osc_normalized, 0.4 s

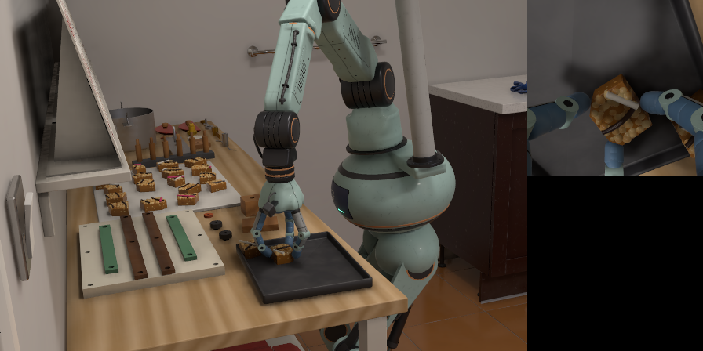R 313 433 880, 0 1 -100, 54 -84 -1, 50, tips 0 -33 146, 29 17 147, -29 15 147. Base. Camera 566 1704 1418, -16 -95 -28, -98 19 -6

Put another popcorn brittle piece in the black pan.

[0.000, 0.000, 0.000, 0.000, 0.000, 0.000, 0.19, 0.000, -0.015, 0.001, 0.014, 0.007, 0.001, -0.015, 0.006, 0.001, 0.000, 0.000, 0.000]
